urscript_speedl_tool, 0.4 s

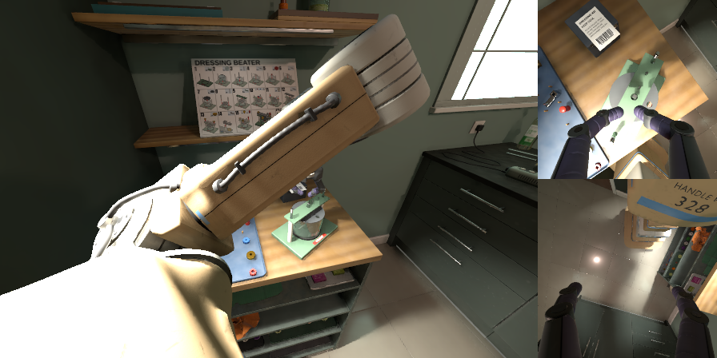R 306 141 -152, 0 100 0, -49 0 87, 126, tips 0 -74 146, 0 74 147. L 118 373 526, 11 94 32, 95 0 -32, 14, tips 0 17 144, 0 -13 143. Base. Head 61 31. Camera 567, 0 52 86, 100 0 0

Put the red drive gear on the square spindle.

speedl(in_tool([-0.001, 0.001, 0.000, 0.00, 0.00, 0.00]), a=5) # right
rq_move(0) # right
set_thumb([0.000, 0.000, 0.000]) # right
set_index([0.000, 0.000, 0.000]) # right
speedl(in_tool([-0.046, -0.035, -0.031, 0.38, -0.06, -1.14]), a=5) # left
rq_move(190) # left
set_thumb([0.000, 0.000, 0.000]) # left
set_index([0.000, 0.000, 0.000]) # left
set_base([0.000, 0.000, 0.000])
set_head([0.00, 0.00])
